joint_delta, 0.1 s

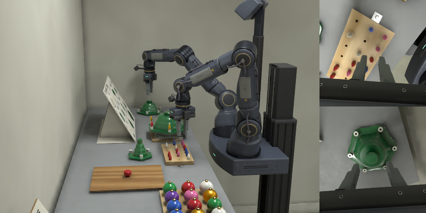R joints 2 41 -68 59 27 84 -36, 459 -550 983, 0 0 -100, -34 -94 0, 54. L joints -14 12 8 117 -23 61 -32, 353 146 944, 0 0 -100, -92 -40 0, 24. Torso joints 452. Base. Camera 605 1850 1524, -8 -96 -26, -100 9 0

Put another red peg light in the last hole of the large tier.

L527497473546484445527500 B500500500
